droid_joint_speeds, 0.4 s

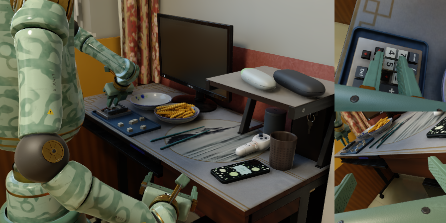R joints -13 37 -12 73 -57 75 -136, 317 -267 48, 50 86 -10, 82 -51 -27, 110. L joints 45 52 -80 96 82 -123 19, 342 418 50, -16 60 -79, 97 25 0, 22. Torso joints 386. Base. Camera -30 -1086 579, 36 87 -35, 92 -38 -1

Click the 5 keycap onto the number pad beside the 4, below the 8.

[0.00, 0.00, 0.00, 0.00, 0.00, 0.00, 0.00, 0.00, 0.01, 0.01, 0.00, 0.02, 0.02, -0.02, 0.01, 0.80, 0.000, 0.000, 0.000, 0.000]
